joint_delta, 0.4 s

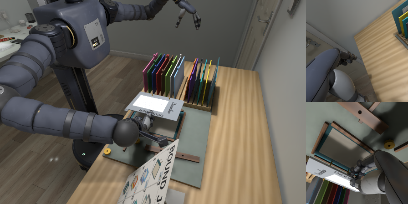R joints 81 73 -99 90 142 -69 93, 474 -273 102, 1 100 -3, -13 -3 -99, 0, tips 16 40 125, 28 52 125, 8 54 125, -10 40 60, -19 35 60. L joints 60 62 -30 115 65 -98 37, 514 325 249, 0 0 -100, -100 0 0, 96, tips 15 12 123, 21 -106 124, 4 -106 125, -12 -107 122, -28 -104 102. Torso joints 630. Base. Camera 634 -723 578, -23 72 -65, 96 29 -2

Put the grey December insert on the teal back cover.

R519504496534437525542500t500499500i500501500m500501500r500500500l500500501 L499501500500500501500500
